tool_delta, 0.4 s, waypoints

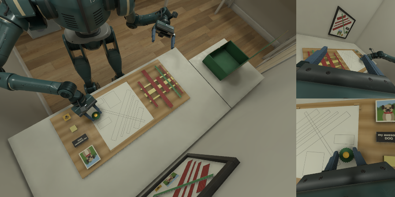R -183 754 169, 44 83 -35, -61 0 -79, 45. L 168 562 547, -7 7 -100, -97 -26 5, 110. Base. Camera 802, 14 93 35, 99 -15 0

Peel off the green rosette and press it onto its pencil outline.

R491500513500500500498 B500501500
